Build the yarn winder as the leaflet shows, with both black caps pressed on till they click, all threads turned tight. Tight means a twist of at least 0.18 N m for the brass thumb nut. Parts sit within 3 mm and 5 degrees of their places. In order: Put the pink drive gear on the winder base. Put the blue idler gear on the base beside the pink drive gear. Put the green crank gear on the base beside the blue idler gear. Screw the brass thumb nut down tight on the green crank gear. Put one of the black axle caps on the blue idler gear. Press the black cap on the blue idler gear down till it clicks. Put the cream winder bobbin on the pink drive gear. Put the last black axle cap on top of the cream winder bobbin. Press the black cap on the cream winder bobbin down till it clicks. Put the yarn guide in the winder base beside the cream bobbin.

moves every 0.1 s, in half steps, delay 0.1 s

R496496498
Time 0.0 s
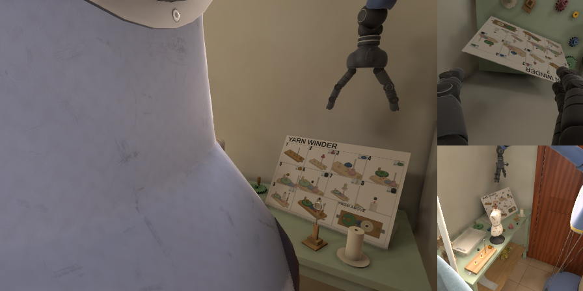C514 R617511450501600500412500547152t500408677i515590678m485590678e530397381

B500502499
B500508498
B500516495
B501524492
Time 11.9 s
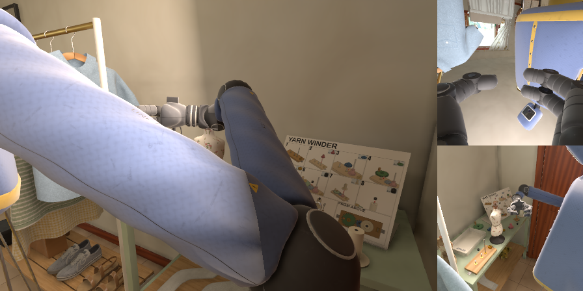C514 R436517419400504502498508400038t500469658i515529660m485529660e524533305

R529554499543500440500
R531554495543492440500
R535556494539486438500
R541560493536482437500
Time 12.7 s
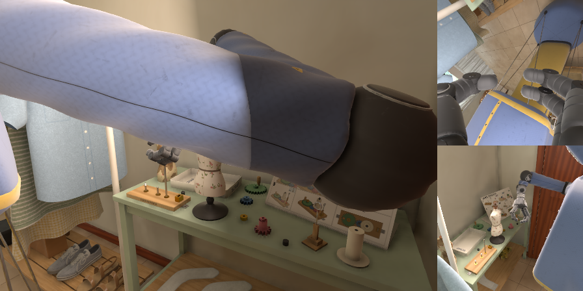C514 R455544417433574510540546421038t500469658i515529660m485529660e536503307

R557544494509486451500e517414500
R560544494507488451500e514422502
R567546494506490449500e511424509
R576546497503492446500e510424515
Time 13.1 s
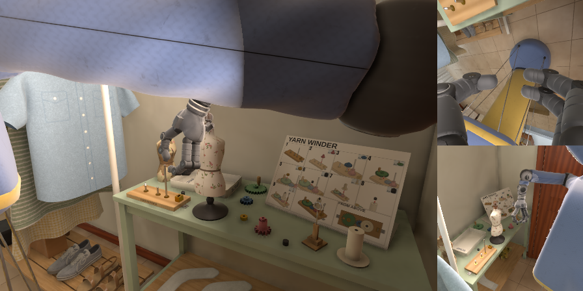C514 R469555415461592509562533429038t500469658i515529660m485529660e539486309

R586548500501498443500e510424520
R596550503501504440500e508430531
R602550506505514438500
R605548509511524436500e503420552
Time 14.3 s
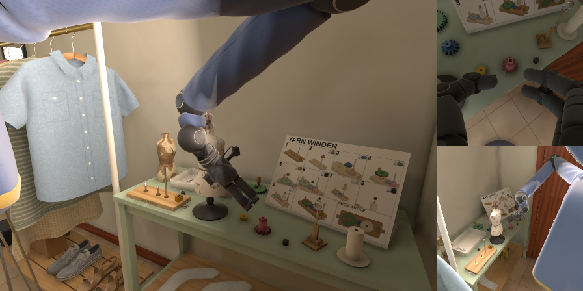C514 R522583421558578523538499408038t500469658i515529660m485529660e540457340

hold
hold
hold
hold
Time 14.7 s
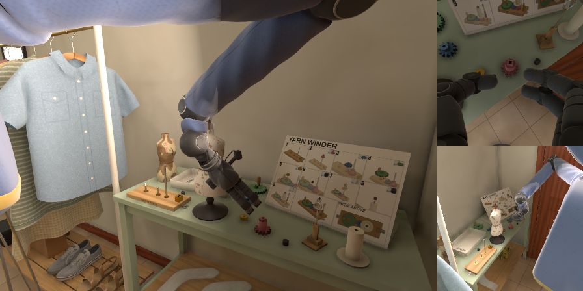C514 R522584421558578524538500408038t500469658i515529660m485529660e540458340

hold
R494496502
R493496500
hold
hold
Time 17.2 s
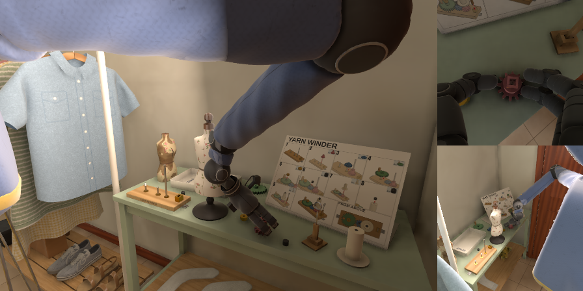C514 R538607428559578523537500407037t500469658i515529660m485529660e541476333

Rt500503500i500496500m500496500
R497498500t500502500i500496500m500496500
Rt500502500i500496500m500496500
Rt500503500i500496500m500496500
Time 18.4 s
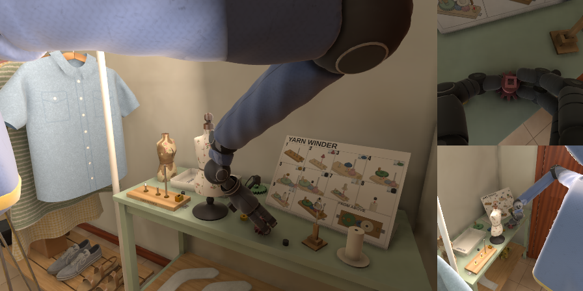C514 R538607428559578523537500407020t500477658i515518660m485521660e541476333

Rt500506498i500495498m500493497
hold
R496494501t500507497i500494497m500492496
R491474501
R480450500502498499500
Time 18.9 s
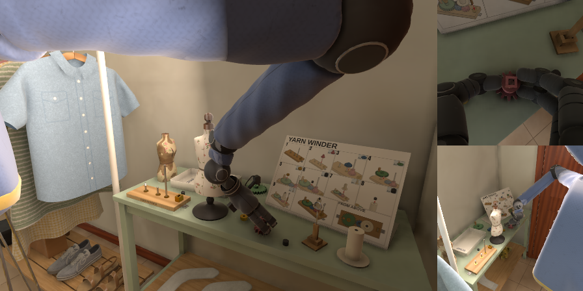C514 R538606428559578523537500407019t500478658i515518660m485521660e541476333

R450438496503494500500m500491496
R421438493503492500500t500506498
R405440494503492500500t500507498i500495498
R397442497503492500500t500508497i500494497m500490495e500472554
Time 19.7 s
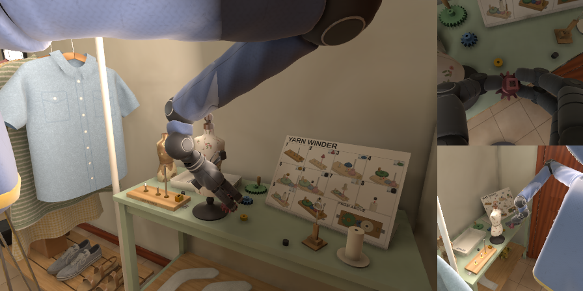C514 R506583428555577532546504411017t500479658i515516659m485520660e538462355

R427466522497498500500e454418639
R430468526497498500500e441412638
R430466533496498498500e432418635
R427466540494498499500e425426625
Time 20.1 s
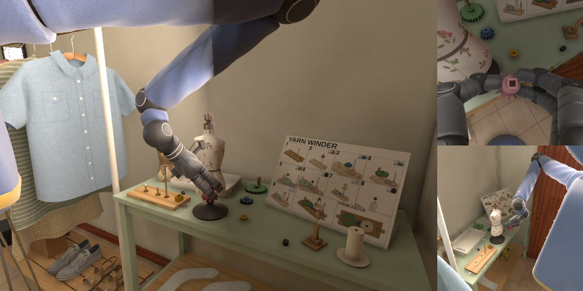C514 R491576433554577533548504413017t500479658i515516659m485520660e525444386

R422464553e419432617
R422462566496500501500e418440603
R428464574e422446583
R434466579497498500500t500506498i500496498m500490495e410426577
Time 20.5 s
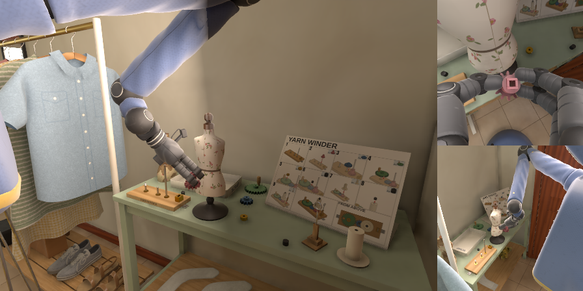C514 R476569445554578532549501413017t500479658i515516659m485520660e506430410

R440468585i500496499e390402574
R445466596499496498500e380396566
R451470599t500508497i500495498m500489494e410430542
R456472600500496500500t500509497i500493497m500488494e449468524
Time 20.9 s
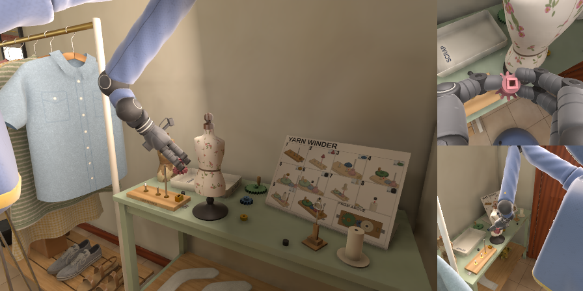C514 R464563465555577532551500414017t500479658i515516660m485520660e482412426

R463476593501496502500t500509496e474490516
R470480578501496502500
R475494557
R481506538t500508497i500495497m500489494
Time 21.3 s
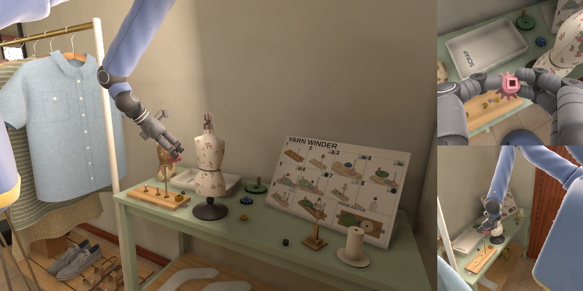C514 R457559483554578533552500415017t500479658i515516660m485520660e476410430

R488508521t500506498i500496498m500490495
hold
hold
hold
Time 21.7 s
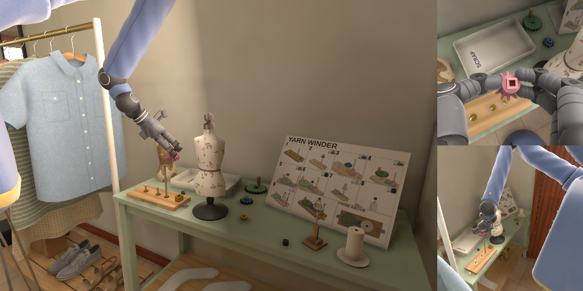C514 R456560487554578533552500415017t500479658i515516660m485520660e475412431

hold
R484500494497498500500
R471504491493500500500
R463506490491500501500
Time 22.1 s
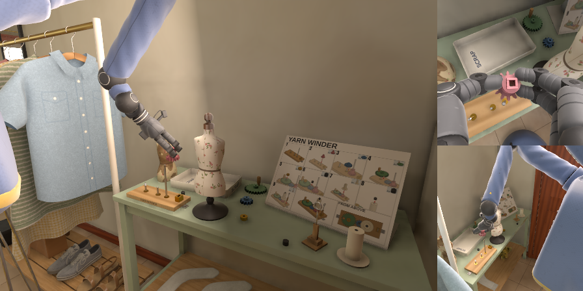C514 R454561486553578532553499415017t500478658i515516660m485520660e473413433

R463506490491500501500
R471510491493500500500
R484512494
R492512499
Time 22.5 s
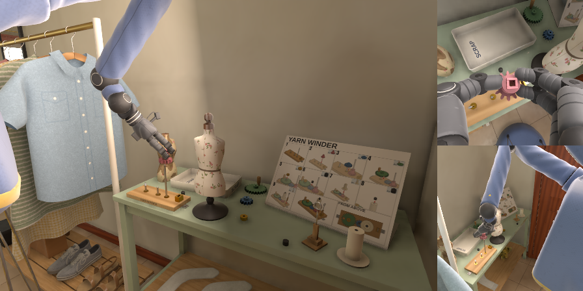C514 R448563484553580528553495415017t500478658i515516660m485520660e470414435

R497508500
R497506500
R497506500
R496506498
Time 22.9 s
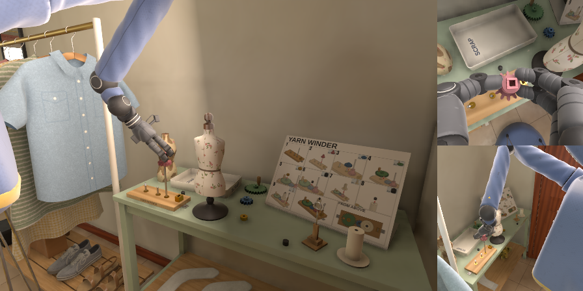C514 R448565484553580528553495415017t500478658i515516660m485520660e470416436

R496506498
R497502500
hold
hold
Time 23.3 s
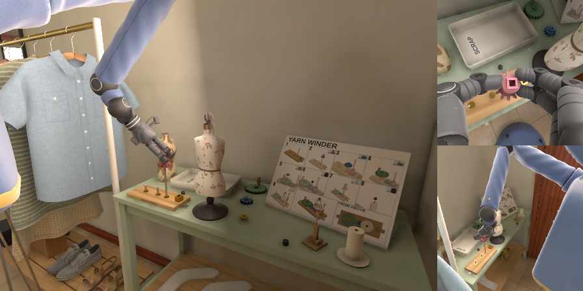C514 R448567484553580528553495415017t500478658i515516660m485520660e470417437

hold
R497516500e497512507
R497538500
R497554500m500489494
R497564500t500507498m500489494
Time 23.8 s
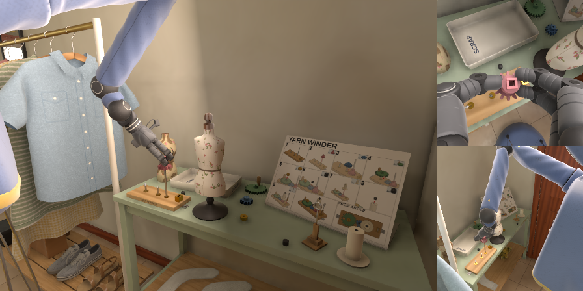C514 R448571484553580528553494415017t500478659i515516659m485520660e469422440

R499570498t500509497i500495498m500488493
R498570497t500510496
R498566497m500488493
R499564498
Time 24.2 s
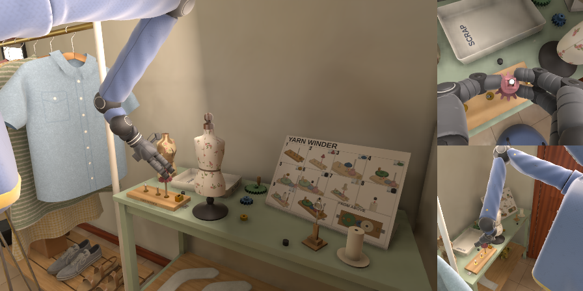C514 R448586484553580527553494415017t500477659i515515659m485519660e468435445

R499558498e502550513
R498548497
R498534497e516542501
R499526498e524542495
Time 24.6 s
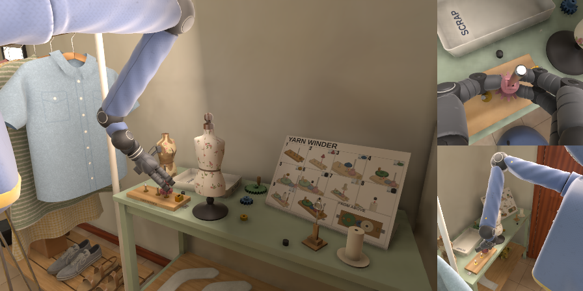C514 R448597484553580528553494415017t500477659i515515659m485519660e467442448

Re524528493
hold
hold
hold
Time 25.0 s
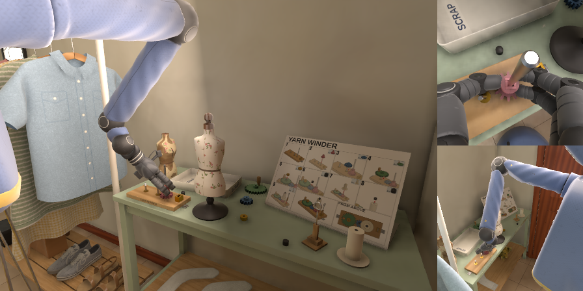C514 R448600484553580528553494415017t500477659i515515659m485519660e469448447

R499498498t500508496i500497499m500490495
R499498498501502502500t500503499i500499500m500497499
Rt500499500i500501500m500501500
R498496497500500500500t500498500i500502500m500502500
R486480490t500497500i500504500m500504500
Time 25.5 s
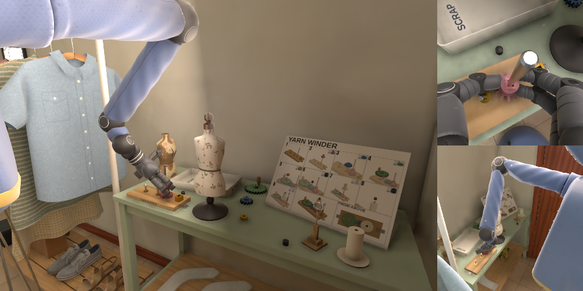C514 R448600484553580527552495415019t500476659i515515659m485520660e470448447

R474458484t500496500i500505500m500505500
R463430480500504503500t500494499i500510500m500506500e488444494
R458412479499510508500t500497499
R471396487497516512500i500507501m500503500
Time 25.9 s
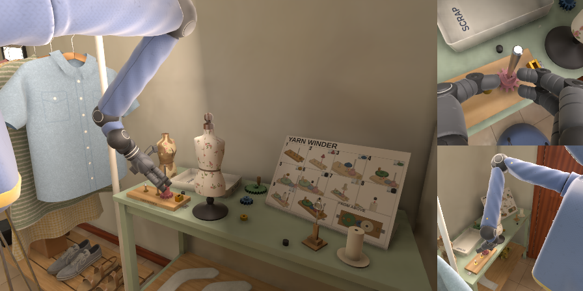C514 R442590480552581526551495414030t500471659i515522659m485525660e468437446

R496392501494522516500e544414444
R530404521491526519500e544398434
R560424536492528520500e552416428
R583456547492526520500
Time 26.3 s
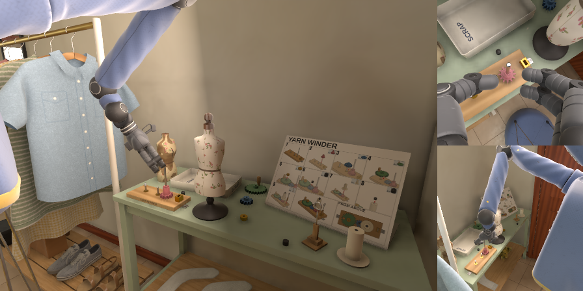C514 R444570481546588515537497407034t500471658i515527660m485527660e476418434

R594490549494524519500e593526438
R603512547494524516500e590552450
R603524542496522515500e573554460
R600528537498522514500e557548466
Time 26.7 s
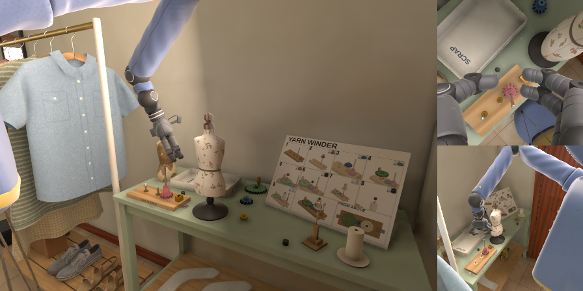C514 R464569491535594503520496402034t500471658i515527660m485527660e493425423

R598528533498522514500e551548468
R600528527500522514500e550548467
R606528518500522514500
R606530503502524516500
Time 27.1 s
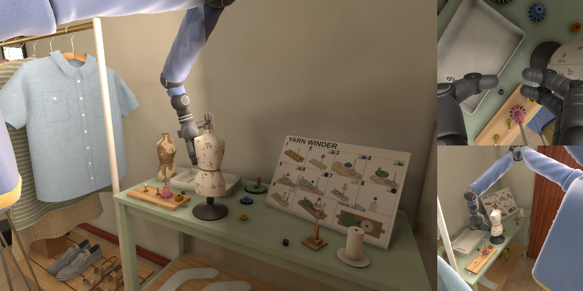C514 R486576497524597496504495400034t500471658i515527660m485527660e503434416

R606528490503524515500
R603526473505522514500
R597524460507522513500
R593524448508522514500e559534424
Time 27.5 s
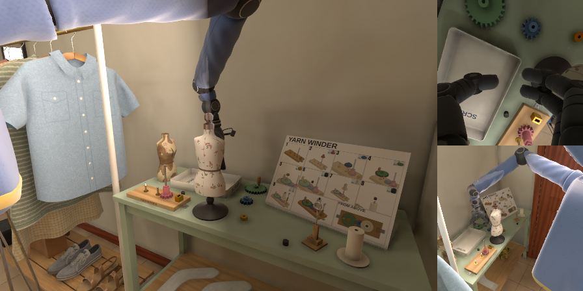C514 R508583494512599495487496401034t500471658i515527660m485527660e515442403

R588526444508520514500
R578526447507518510500
R559532453506516508500
R533534471503510505500
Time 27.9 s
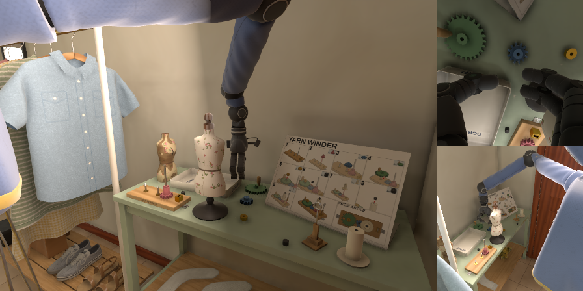C514 R526589483502600499473499404034t500471658i515527660m485527660e526448387

R513532488502504503500
R500518497
hold
R497496500
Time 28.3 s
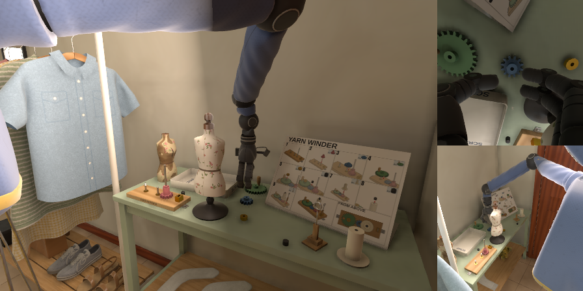C514 R529595480500600500470500405034t500471658i515527660m485527660e527452385

hold
R497500500t500503500
R498512501500502500500t500502500i500498500m500498500e502528503
R498526501e506550501
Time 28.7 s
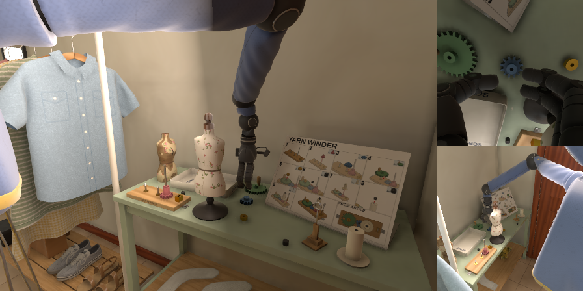C514 R529595479500600500470500405033t500472658i515527660m485527660e527454385

R499540498e506556501
R499544498e500546507
R497542500502502499500e499536508
R496536501
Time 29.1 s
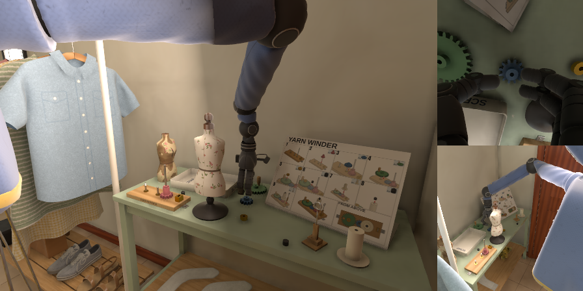C514 R530604479500600500469500405030t500473658i515525660m485526660e528462385

R497526500
R497520500
hold
R497502500
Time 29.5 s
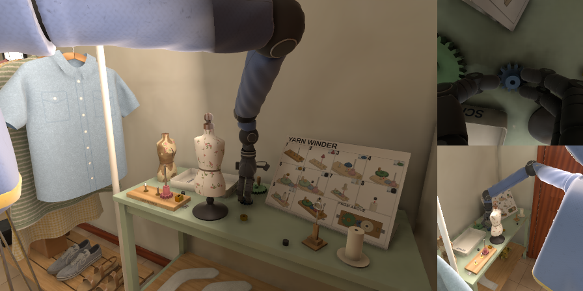C514 R529610479500600500469500405030t500473658i515525660m485525660e528466386

hold
hold
Rt500503500i500496500m500496500
Rt500504500i500495500m500495500
Rt500504500
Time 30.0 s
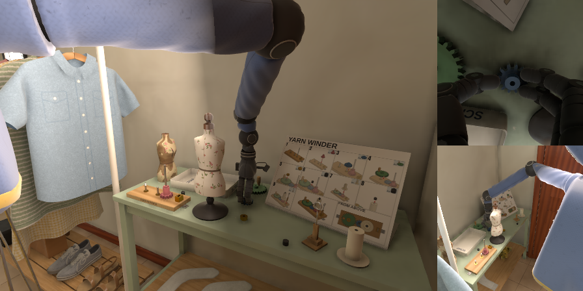C514 R529610479500600500469500405027t500474659i515523660m485524660e528466386

Rt500504500i500495500m500495500
Rt500503500i500495500m500495500
Rt500503500
Rt500504500i500495500m500495500
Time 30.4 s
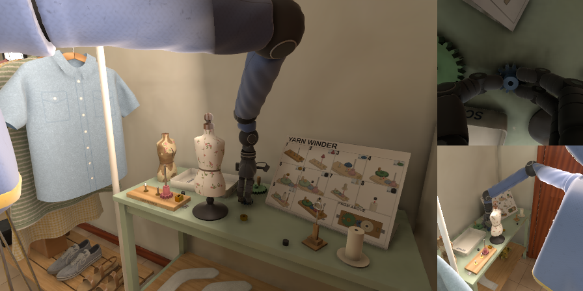C514 R529610479500600500469500405016t500478659i515517660m485517660e528466386

Rt500498500i500496500m500495500
Ri500496500m500501500
Ri500495501m500501500
Ri500495500
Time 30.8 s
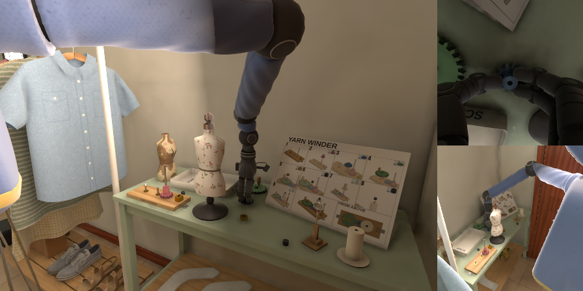C514 R529610479500600500469500405015t500477659i515513660m485516660e528466386

Rt500502500i500501500m500499500
Rt500506498i500500499m500496499
Rt500510496i500498497m500494497
Rt500510496i500494497m500493497
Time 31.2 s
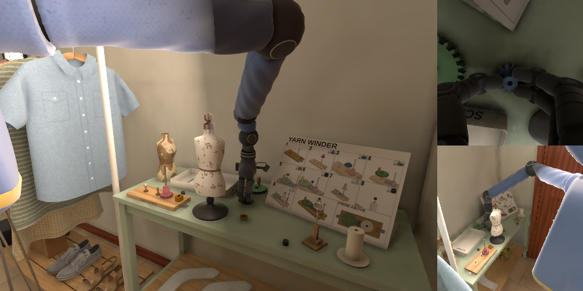C514 R529610479500600500469500405013t500479658i515512660m485515660e528466386

Rt500506498i500496498m500496498
Rt500505498
Ri500495498m500495498
hold
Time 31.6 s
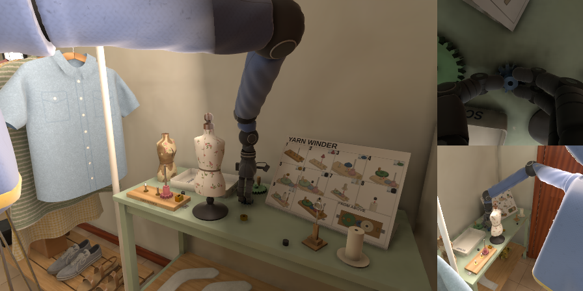C514 R529610479500600500469500405012t500480658i515513660m485516660e528466386

R497494500
R496476501i500495497
R492452506500502500500
R474432521497510500500
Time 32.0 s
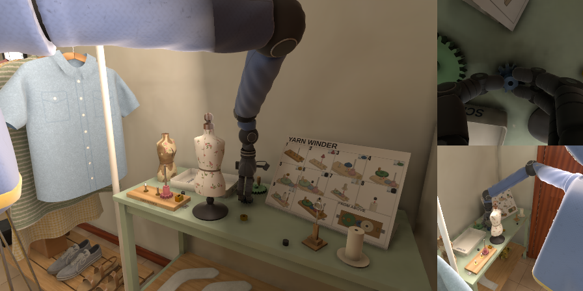C514 R529607480500600500469500405012t500480658i515512660m485516660e528465386

R454426535496518501500
R433434548494524502500m500495497
R424444552494528502500i500494497m500494497e469486557
R414458549496528501500t500506497m500493496e467492558
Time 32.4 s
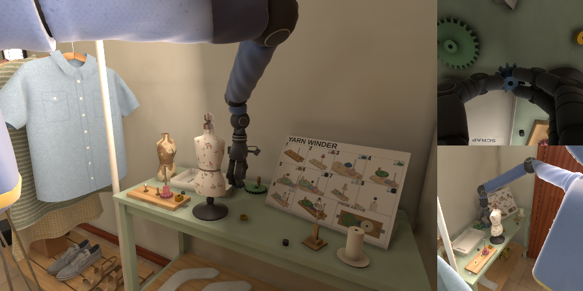C514 R517593489499600497453497412012t500480658i515512660m485516660e524458393

R407468545497528500500t500507496i500493496
R401480537497526500500t500507497
R396488533497526500500
R395494528497526500500
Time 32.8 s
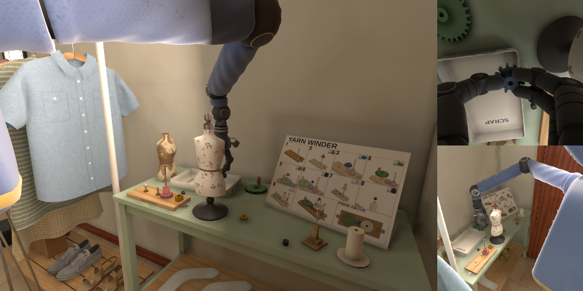C514 R500588496499600496439496421011t500480658i515512660m485516660e519457401

R395496528497526500500
R394496527497526500500e468514548
R393496525499526498500e460498554
R394492524499526498500e455480554
